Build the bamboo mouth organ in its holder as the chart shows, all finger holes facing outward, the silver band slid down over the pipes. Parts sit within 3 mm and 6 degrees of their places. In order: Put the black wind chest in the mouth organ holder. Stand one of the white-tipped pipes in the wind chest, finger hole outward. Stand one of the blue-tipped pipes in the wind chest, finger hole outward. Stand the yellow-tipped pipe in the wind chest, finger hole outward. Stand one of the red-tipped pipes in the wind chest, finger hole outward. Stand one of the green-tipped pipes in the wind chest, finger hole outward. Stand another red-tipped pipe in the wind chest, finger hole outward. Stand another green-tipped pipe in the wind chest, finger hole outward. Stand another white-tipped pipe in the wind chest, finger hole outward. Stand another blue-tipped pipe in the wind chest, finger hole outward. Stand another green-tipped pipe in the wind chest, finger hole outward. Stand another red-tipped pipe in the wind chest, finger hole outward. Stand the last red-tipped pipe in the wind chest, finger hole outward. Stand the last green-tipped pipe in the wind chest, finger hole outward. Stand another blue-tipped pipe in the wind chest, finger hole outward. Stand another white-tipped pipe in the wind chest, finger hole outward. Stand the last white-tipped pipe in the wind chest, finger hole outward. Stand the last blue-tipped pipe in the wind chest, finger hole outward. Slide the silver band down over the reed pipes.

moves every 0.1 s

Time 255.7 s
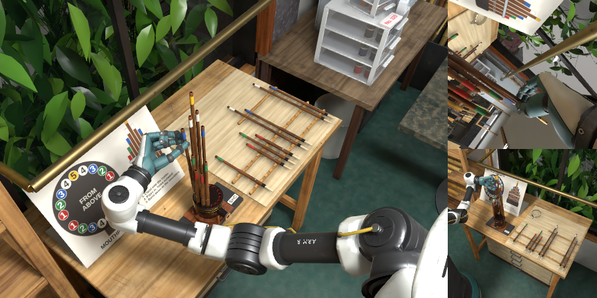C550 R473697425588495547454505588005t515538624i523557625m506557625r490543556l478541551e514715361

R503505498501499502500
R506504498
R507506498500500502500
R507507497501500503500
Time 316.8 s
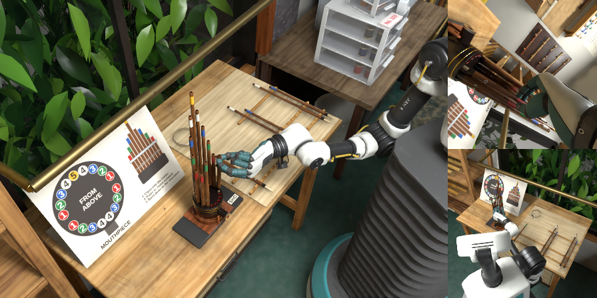C550 R497723430401497515485499401005t514536624i523556625m506556625r490543556l478542551e621743469

R499507499
hold
hold
hold
Rt500506498i500497499m500497498
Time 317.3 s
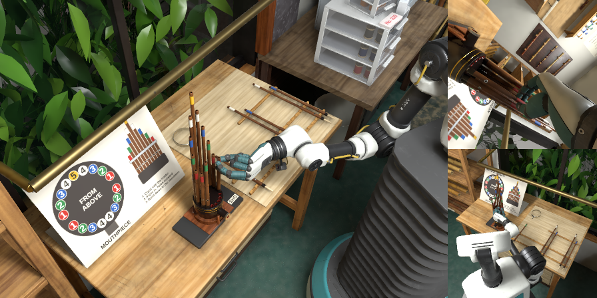C550 R497724430401498515485500401005t514536624i523556625m506556625r490543556l478542551e621743469

Rt499500500i500499500m500499500
Rt500498500i500502500m500502500
Rt500498500i500503500m500503500
hold
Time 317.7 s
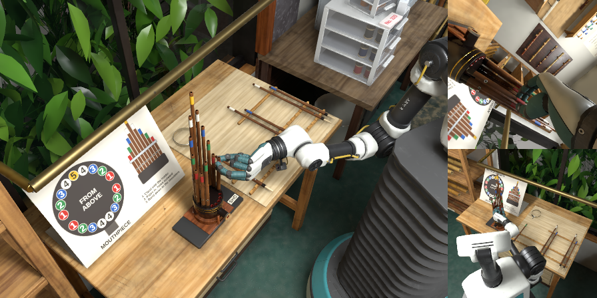C550 R497724430401498515485500401009t514534624i523558625m506558625r490543556l478542551e621743469

Rt500499500
Rt501499500i500501500m500502500r500498504l500499501
Ri500502500r500499504l501498505
Rr500497504l500498504
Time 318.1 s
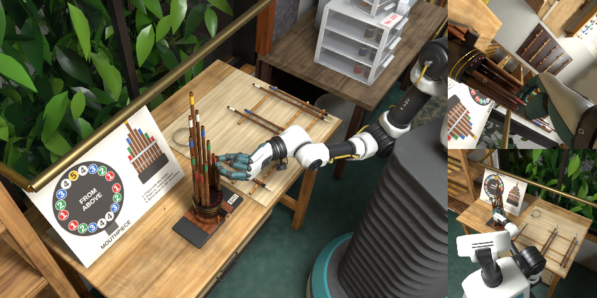C550 R497724430401498515485500401012t514533624i523560625m506560625r490542560l478540553e621743469

Rm500501501r500499505l501498506
Rr500499505
R508499498l501500504
R520499496r500500502l500500502
